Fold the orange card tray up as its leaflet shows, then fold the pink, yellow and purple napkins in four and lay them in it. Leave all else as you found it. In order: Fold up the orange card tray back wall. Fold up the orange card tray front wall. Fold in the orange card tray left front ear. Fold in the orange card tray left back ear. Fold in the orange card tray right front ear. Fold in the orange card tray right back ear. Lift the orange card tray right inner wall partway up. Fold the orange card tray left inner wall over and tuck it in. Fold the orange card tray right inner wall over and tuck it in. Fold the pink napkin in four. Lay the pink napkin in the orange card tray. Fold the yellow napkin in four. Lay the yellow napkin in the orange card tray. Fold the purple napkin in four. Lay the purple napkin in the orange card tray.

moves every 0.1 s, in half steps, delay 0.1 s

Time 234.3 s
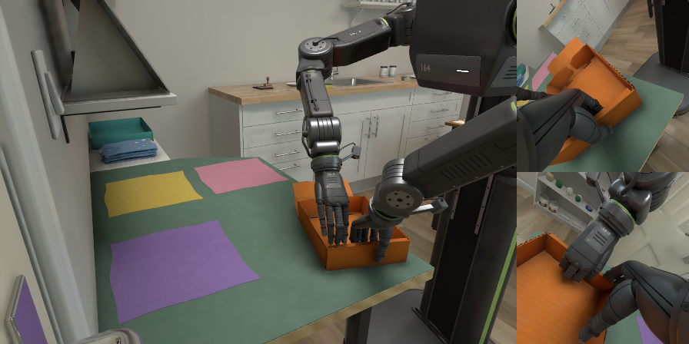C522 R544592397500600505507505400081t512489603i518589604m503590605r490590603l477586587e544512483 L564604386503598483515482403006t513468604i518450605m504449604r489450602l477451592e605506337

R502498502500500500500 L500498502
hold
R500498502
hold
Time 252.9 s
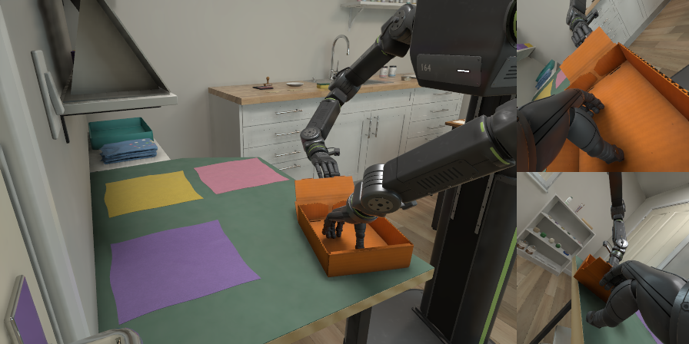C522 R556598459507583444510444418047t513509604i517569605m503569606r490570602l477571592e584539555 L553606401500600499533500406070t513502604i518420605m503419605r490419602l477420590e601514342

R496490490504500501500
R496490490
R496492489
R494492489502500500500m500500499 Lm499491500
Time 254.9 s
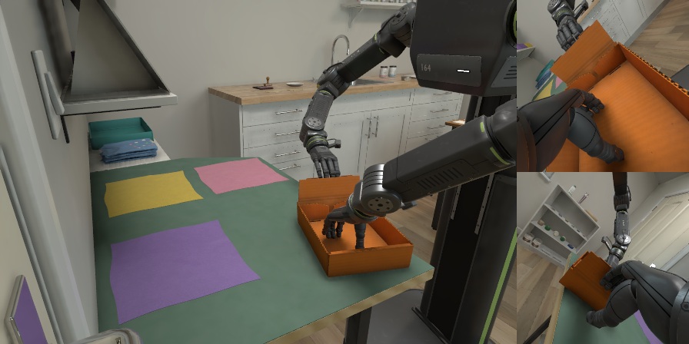C522 R553592449505589454511454412047t513509604i517569605m504569606r490570602l477571592e573534551 L553606401500600499533499406070t513502604i518420605m504419605r490419602l477420590e601514342

R500498498
hold
Rm500502499 Lm499491501
hold
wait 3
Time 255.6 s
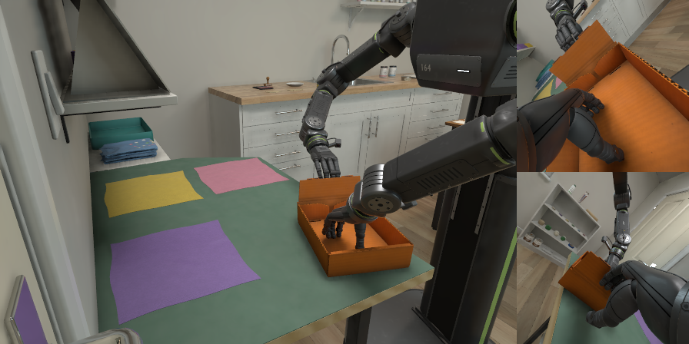C522 R553592449506589455511455412047t513509604i517569605m504569605r490570602l477571592e572534551 L553606401500600499533500406070t513502604i518420605m503419605r490419602l477420590e601514342

R500496500
R500492498
R499488496e488488500
R499488496502500500500m499501501
R499486496
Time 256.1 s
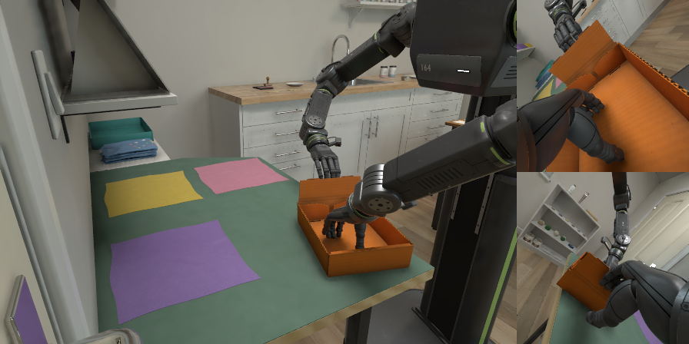C522 R553591448506589455511455412047t513509604i517569605m504569605r490570602l477571592e572533551 L553606401500600499533500406070t513502604i518420605m503419605r490419602l477420590e601514342

R501486496502498502500
R501486496
R501488494
R499488492m501502500
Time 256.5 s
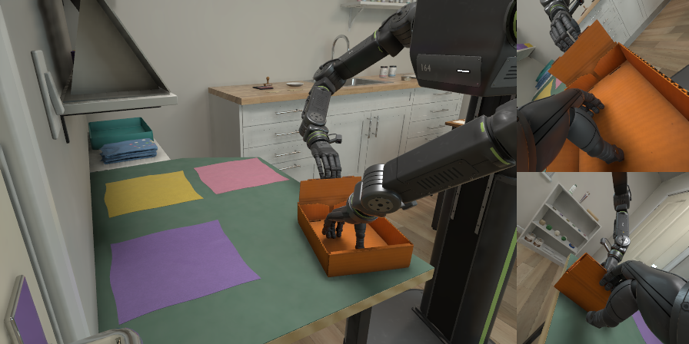C522 R553588448505590456511456411047t513509604i517569605m503569606r490570602l477571592e569531551 L553606401500600499533500406070t513502604i518420605m503419605r490419602l477420590e601514342

R500492490502500500500
R502496488
R502498488
R502498486m500501500
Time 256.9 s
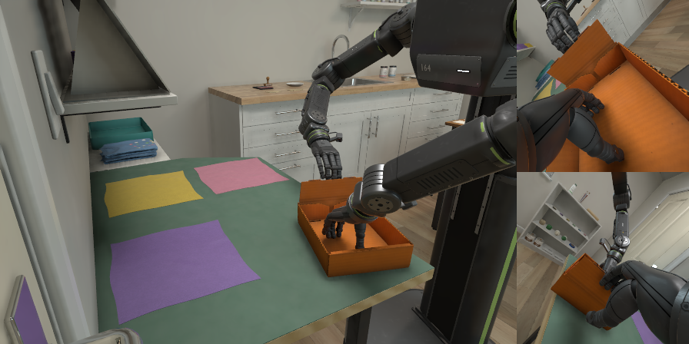C522 R553587446505590457511457411047t513509604i517569605m503570606r490570602l477571592e568530550 L553606401500600499533500406070t513502604i518420605m503419605r490419602l477420590e601514342

R504498485
R504498485
R504498485502500500500
R502500488
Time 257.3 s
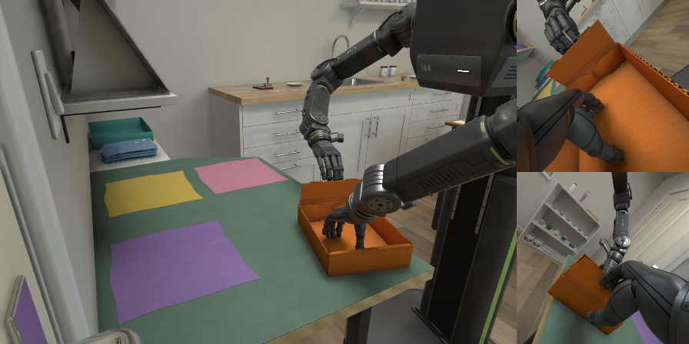C522 R553587443505590457511457411047t513509604i517569605m503569606r490570602l477571592e566530548 L553606401500600499533500406070t513502604i518420605m503419605r490419602l477420590e601514342

R502500488m500500499
R502502488
R502502486 Lm499491500
R502504486
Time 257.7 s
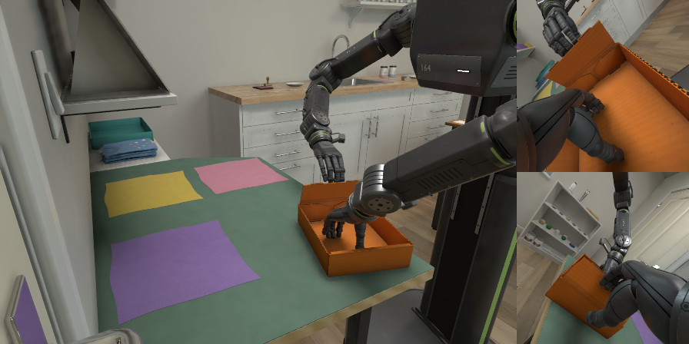C522 R553587441505590458511457410046t513509604i517569605m504568605r490570602l477571592e565530546 L553606401500600499533499406070t513502604i518420605m503419605r490419602l477420590e601514342

R502506488m500502501
R502508488
R504508487m500502501
R504510487
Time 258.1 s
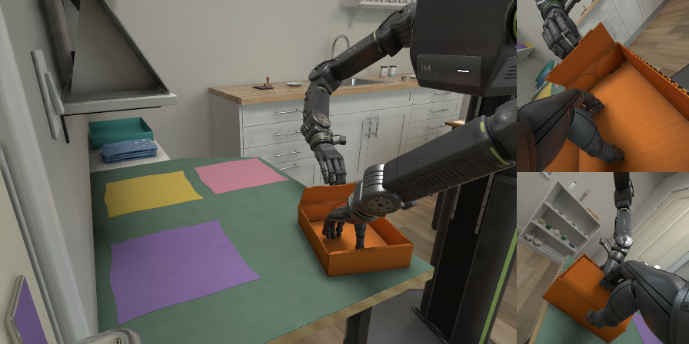C522 R554588439506590458511457410046t513509604i517568605m504569605r490570602l477571592e564531544 L553606401500600499533499406070t513502604i518420605m503419605r490419602l477420590e601514342

R502510488i501502500 Lm499491501
R502512489
R502512489m499501500
R502512489i500502500
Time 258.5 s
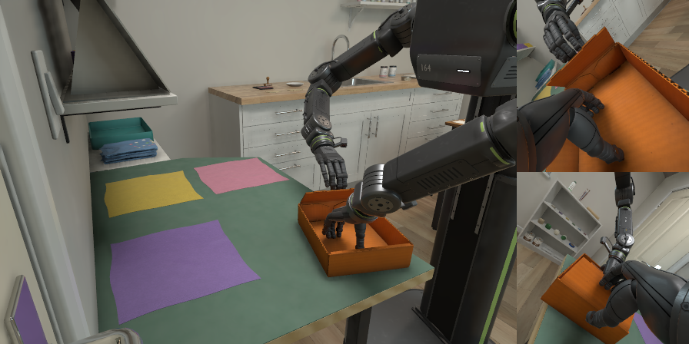C522 R554589437506590457511457410047t513509604i518568605m504570605r490570602l477571592e563532542 L553606401500600499533499406070t513502604i518420605m503419605r490419602l477420590e601514342

R503514491
R503516491
R503516491
R501516494i501501501
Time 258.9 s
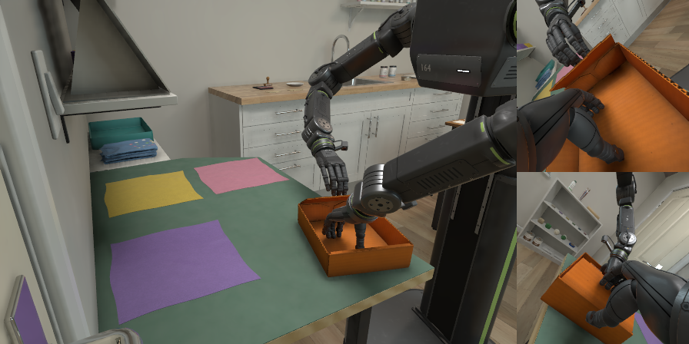C522 R554591435506590457511457410048t513509604i517569605m503570605r490570602l477571592e563534541 L553606401500600499533499406070t513502604i518420605m503419605r490419602l477420590e601514342

R501516494m501499500
R501516496
R501516496502500502500m501498500
R502516498504500501500 Lm500491501
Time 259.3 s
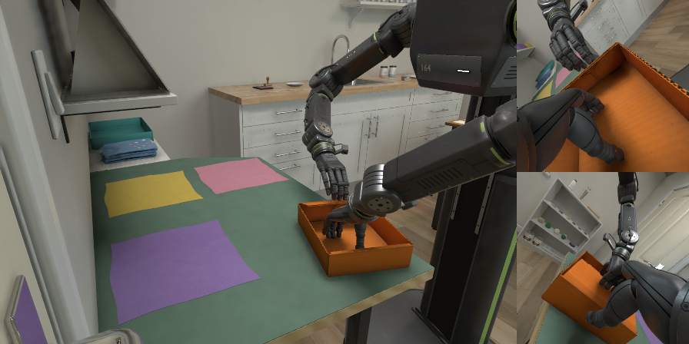C522 R554593434506590457511457410048t513509604i518570606m503570605r490570602l477571592e564535539 L553606401500600499533499406070t513502604i518420605m503419605r490419602l477420590e601514342

R502516500506500501500
R500516500506500501500
R500516502508500501500i499499499m500497500e484488489
R500514502e484488489
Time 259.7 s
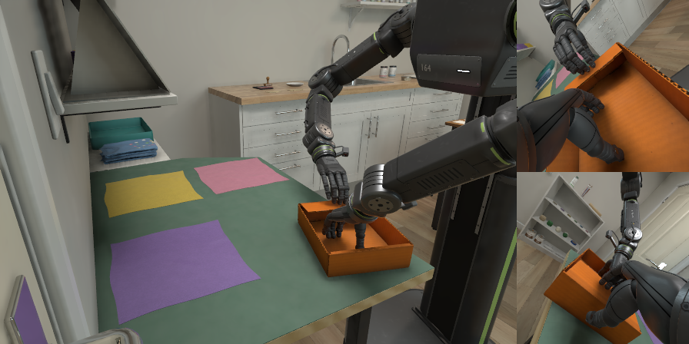C522 R554596433505591460511459409048t513509604i518570606m504571605r490570602l477571592e563535538 L553606401500600499533500406071t513502604i518420605m504419605r490419602l477420590e601514342

R501510504506500501500e487490492
Re493496495 Lm499492501
Rm500496500
hold
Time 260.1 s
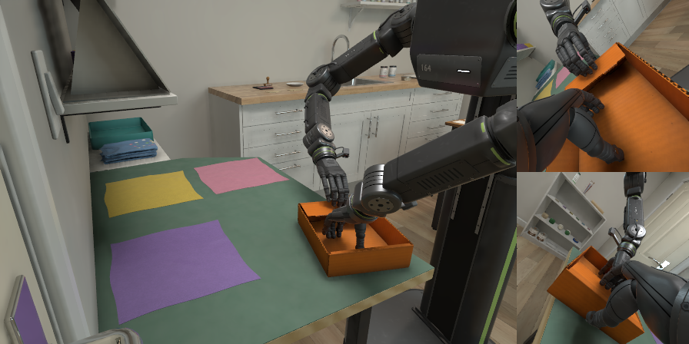C522 R555597434504593462512462408048t513509604i517569605m503571605r490570602l477571592e561534537 L553606401500600499533500406071t513502604i518420605m504419605r490419602l477420590e601514342

Rm500495500
hold
hold
hold
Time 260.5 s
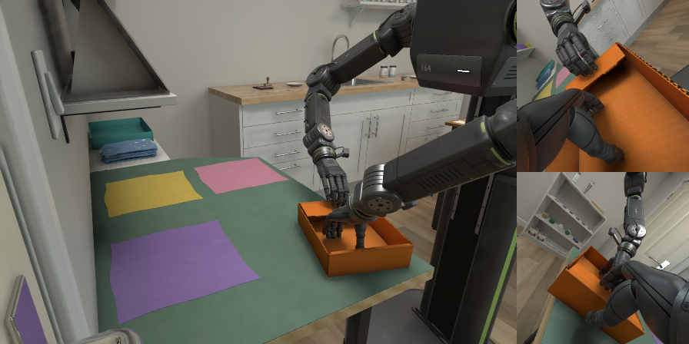C522 R555597434504593463512462408047t513509604i517569605m503569605r490570602l477571592e561534537 L553606401500600499533500406071t513502604i518420605m503419605r490419602l477420590e601514342

hold
hold
R500504498504498499500t500504500i500497500m500498500r500497500l500497500
R501506496508498501500i500498500r500493500l500494500
R501508494512498500500t500508499i500496500
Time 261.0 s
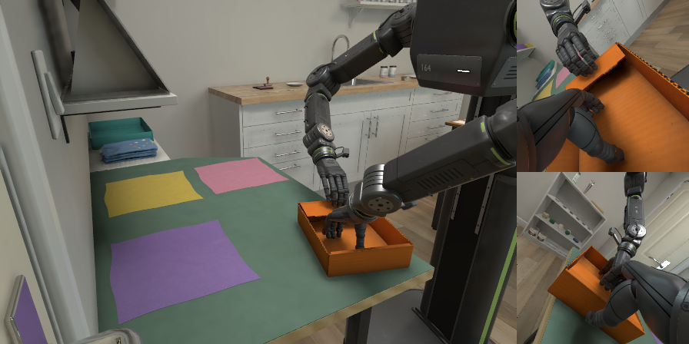C522 R555597434505593463512463408046t513510604i517569605m503568605r490569602l477570592e561534536 L553606401500600499533500406071t513502604i518420605m503419605r490419602l477420590e601514342

R501506496512500500500e467470475
R502504498508500501500
Rt500502500
Rr500499500 Lm499492500
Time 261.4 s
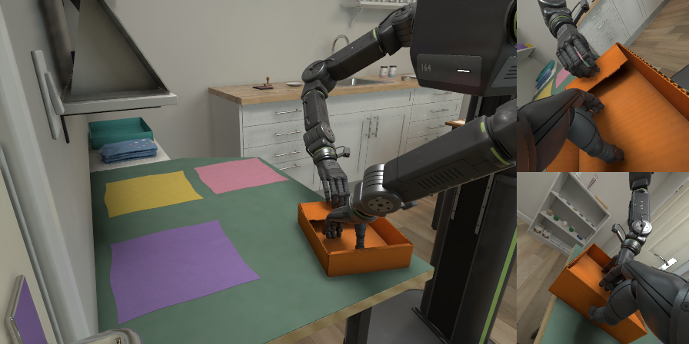C522 R555598433504595469512468406037t513517604i517566605m503567605r490563602l477565592e556530533 L553606401500600499533500406071t513502604i518420605m503419605r490419602l477420590e601514342

hold
hold
R500502500504500499500
R502504500506500501500 Lm499493501
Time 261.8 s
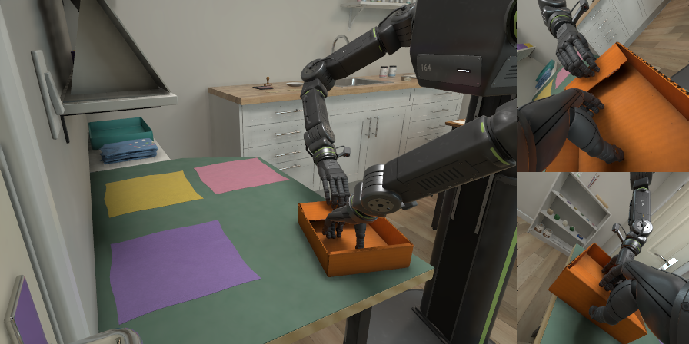C522 R555598433504595469512469406036t513518604i517566605m503567605r490563602l477565592e555529533 L553606401500600499533500406071t513502604i518420605m503419605r490419602l477420590e601514342

R502506498510500500500
R501506496514500502500e482488479
R501508496519500503500
R501508496521500503500
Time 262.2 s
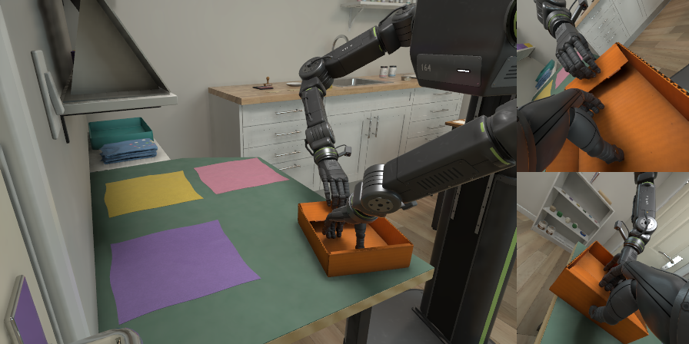C522 R555598432504597475513475404036t513518604i517565605m503567605r490563602l477565592e553527531 L553606401500600499533499406070t513502604i518420605m503419605r490419602l477420590e601514342

R501510496523500502500 Lm500493501
R499512496523500502500
R500514498523500502500
R500514498521500503500
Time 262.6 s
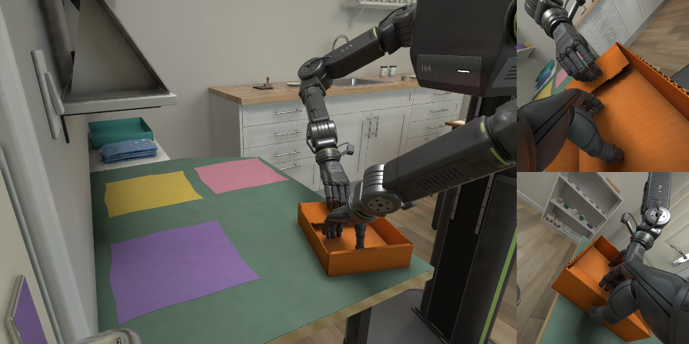C522 R555600432502599487513487402035t513518604i517565605m503567605r490563602l477565592e552528527 L553606401500600499533499406071t513502604i518420605m503419605r490419602l477420590e601514342

R500514500521500503500
R500512500523500504500t500504500i500496500m500495500l500496500
R500512500523500504500
R500510500523500502500i500496500l500496500
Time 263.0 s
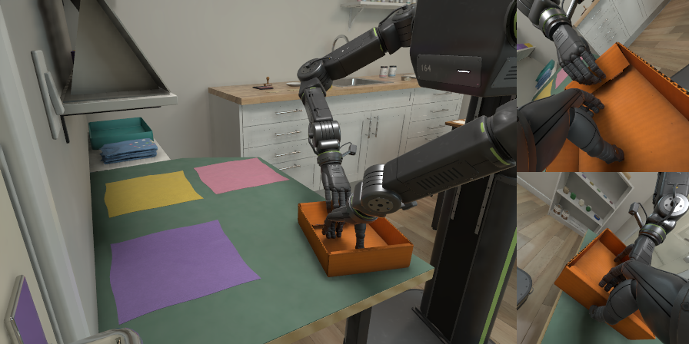C522 R555602432500600499513499401032t513520604i517564605m503565605r490563602l477563592e551528523 L553606401500600499533499406071t513502604i518420605m503419605r490419602l477420590e601514342

R500510500521500503500t500503500i500496500m500496500r500499500l500497500
R500510500521500503500 Lm499494502
R500510500519500503500t500504500i500496500m500496500l500497500
R500508500517500503500t500505499r500499500l500497500
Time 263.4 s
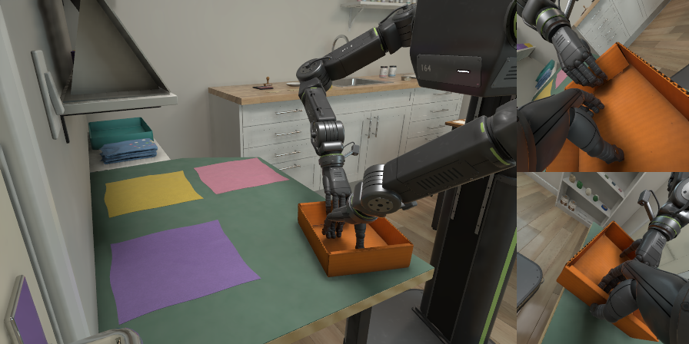C522 R555603432499599511513512402026t513522604i517560605m503561605r490562602l477559592e550528518 L553606401500600499533500406071t513502604i518420605m503419605r490419602l477420590e601514342

Ri500497500m500497500
R500504502506500501500t500507499i500496500m500497500l500497500
Rt500508498r500499500
Rt501509498i500495499m500496499
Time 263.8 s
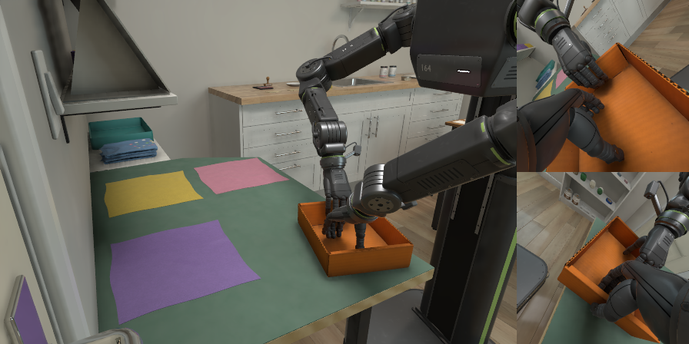C522 R555603432498598517513518402023t513523604i517558605m503559605r490561602l477556592e549528515 L553606401500600500533500406070t513502604i518420605m503419606r490419602l477420590e601514342

Rt501508498l500499500
Rt500505499i500497500m500497500
Rt500503500i500499500 Lm499494500
Rt500502500m500498500
Rt501510497i500496499m500497499r500499500
R501502506t502518494i500492498m501495499r500498500
Rt502519494i500491498
R499500508t502520493i500490497m500493498r500498500l500499500 L502512502
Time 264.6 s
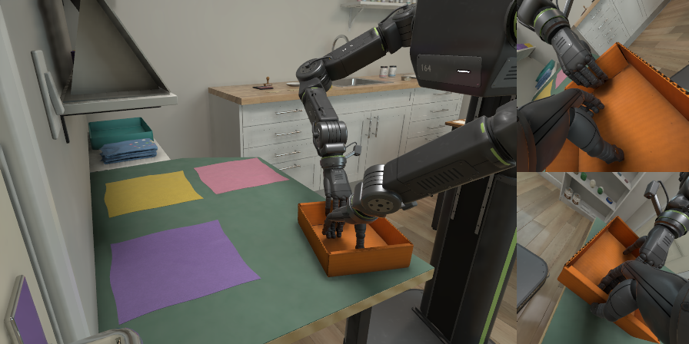C522 R555603432497598518513518402022t513524604i517557605m503559605r490559602l476555592e549528515 L553606401500600499533500406071t513502604i518420605m503418605r490419602l477420590e601514342

R499500508i500489497m500491497r500498499
R500500510t502520493i499488497r500497499
R499498508t502520492 Lm500495502
R499498508t502521491i499487496m501491497r500499500
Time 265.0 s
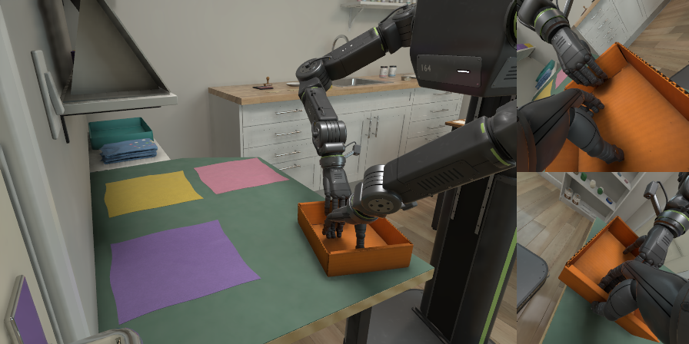C522 R555603432498598517513518402020t513525604i518557605m503559605r490557601l476554592e549528516 L553607401500600500533500406071t513502604i518420605m503417604r490419602l477420590e601514342

R501498508t502523491i500486496m501489497r500499500l501499500 Lm500497502
R501498506t503523490i500485495r500498500 Lm500498502
Rt503524490i500484495m500488497 Lm499499502
Rt503525489m500488496 Lm499500502
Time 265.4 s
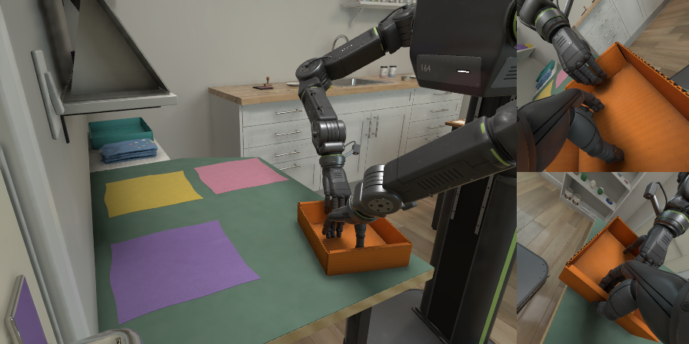C522 R554603433498598517513517402019t513526604i518557605m504559606r490557602l477553592e549527517 L553607401500600500533500406072t513502604i518420605m504416605r490419602l477420590e601514342

Rt503526488i499483495r500497500 Lm499501502
Rt503527487i499483494m500487495
L502512500m499502501
Rr500496499
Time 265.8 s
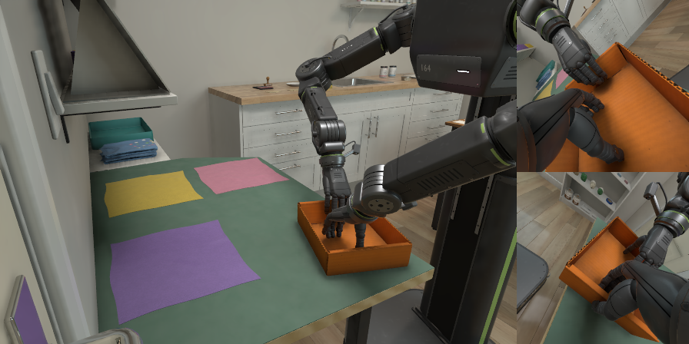C522 R555603433498598517513517402019t513526604i517557605m503559606r490557602l477553592e549527517 L553606401499600500533500406072t513502604i518420605m504416605r490419602l477420590e601515342

Lm499503501
hold
Lm499504502
Rt504526488i500484495l500498500
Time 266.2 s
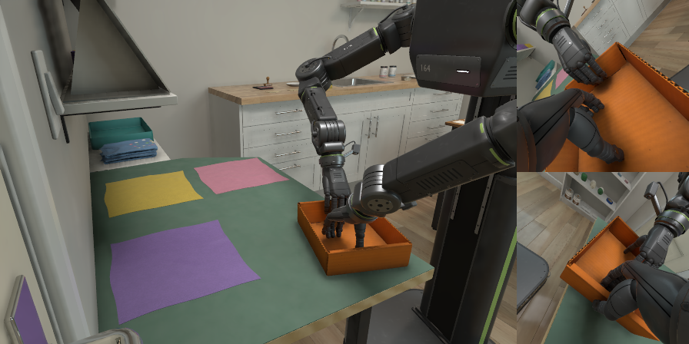C522 R554603434498598517513518402014t513528603i517554604m503556605r489555602l477553592e549527517 L553607401500600500533500406072t513502604i518420605m503417605r490419602l477420590e601515342

Lm499504502
Lm499504502
Rt503525488m501492498r500498500 Lm499504502
Lm499504502
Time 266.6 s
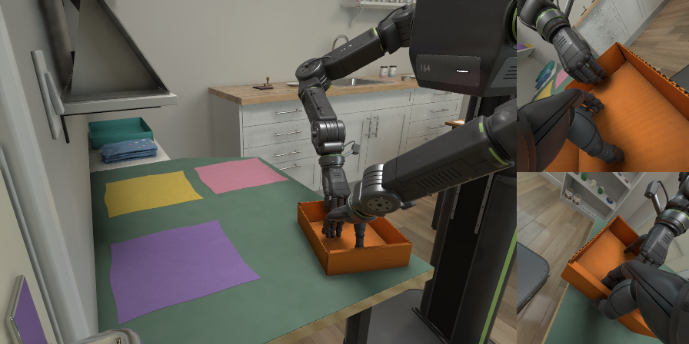C522 R554603434498598518513518402009t513531603i518551604m503552604r490553601l477551592e549527517 L553606401500600500533500406071t513502604i518420605m503418605r490419602l477420590e601515342

Rt503524488i499485494m501492498r500498500l500498500 Lm499504502
Rr500498500
Rt503524488m500492497r500498499l500498500
Rr500498499
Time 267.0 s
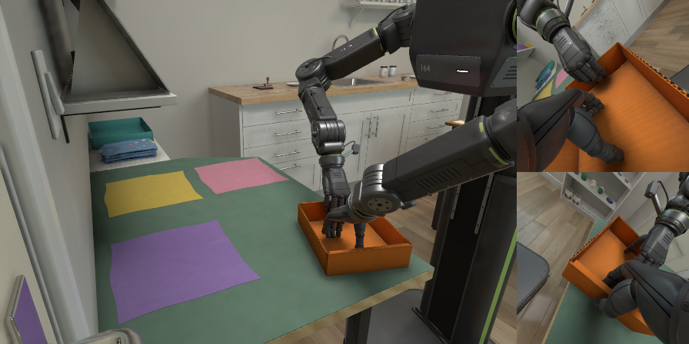C522 R554603434498598518513518403005t513533602i517549604m504550604r490551601l477549592e549527517 L553606401500600500533500406070t513502604i518420605m503419605r490419602l477420590e601515342

R502498498
R500500498
R500502498e497494494
R500504498
R500506498 Lm500503501
R500506498
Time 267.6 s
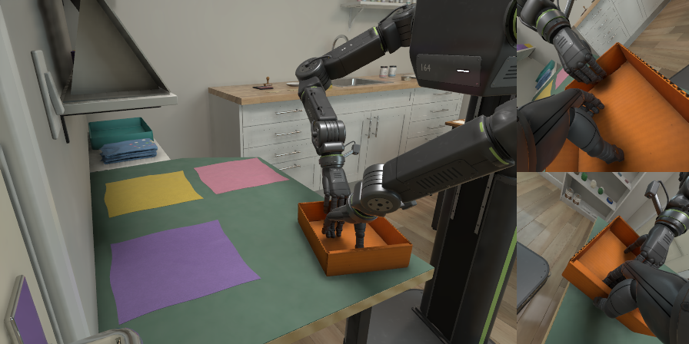C522 R554604434498598518513518402004t513532603i517549604m503550604r489550601l477549592e549527516 L553606401500600500533500406070t513502604i518420605m503419605r490419602l477420590e601514342

R500508498
R500510498
L503514495m501503502
Ri500487495m501494498l500499500
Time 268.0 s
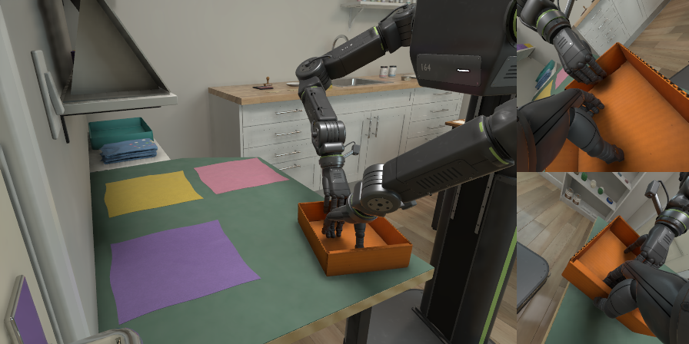C522 R554604434498598518513518402004t513532603i517549604m503549604r489550601l477549592e549527516 L553606401500600499533500406070t513502604i518420605m503419605r490419602l477420590e601515342

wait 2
Rl500498499
Rt502523489i499489495m500495498r500500501 L504510497t500502500i500497500m501500502r500497500l500497499
Rt502521491i499490496m500496499 L502500498t500507499i500493500m501494502r500492500l500494497
Rt502520491l501499500 L498486498t500508499i500493500m501492502r500493500l500494497
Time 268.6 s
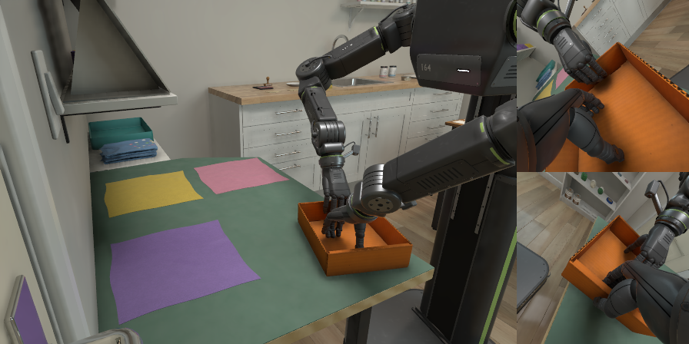C522 R554604434498598517513518402004t513532603i517548604m504549604r489550601l477548591e549527516 L553606401499600499534500406072t513503604i518418605m503419605r490418602l477418589e601515342

Rt502519492i500491497m500497499r500498500 L492468501497502496500i500495499m501490501r500495500l499495497
Ri500492497 L485452507497504496500m500493499r500497500
L474448513498506498500m500498499
Rr500498499 L465452518496508499500
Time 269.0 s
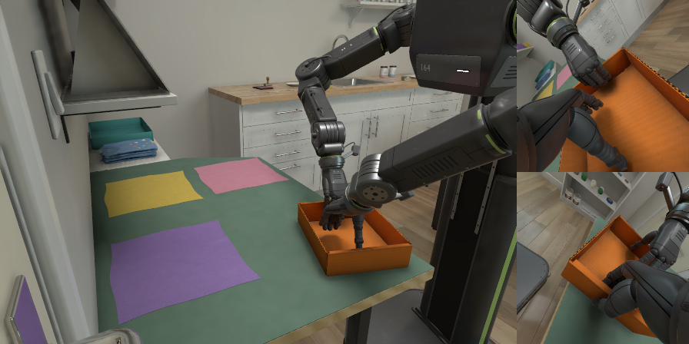C522 R554604434498598518513518402005t513531603i517548604m504549604r489549602l478547592e549527516 L551601402501600498532498405081t513511603i518413605m504409606r490410602l477414587e599511342

Ri500493498m500498500 L457456523496510499500m499501499
L458460527496510499500
L461466535496506499500
L467474546498504498500
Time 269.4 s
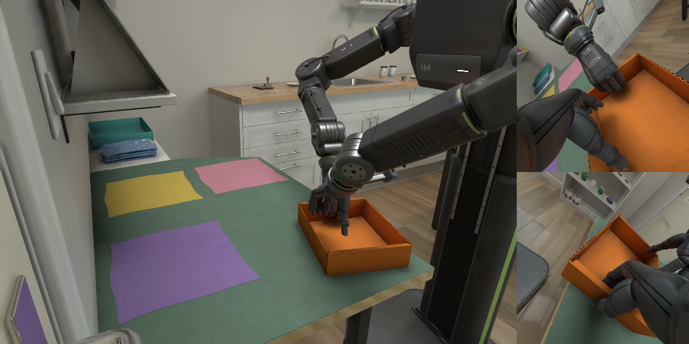C522 R554604434498598518513518402005t514531603i518548604m504549604r489549601l478547592e549527516 L544594406502600496527495404081t513511603i518414605m503410605r490410602l477415587e594507344

L475480555
L481488556
L488494549
L492498538
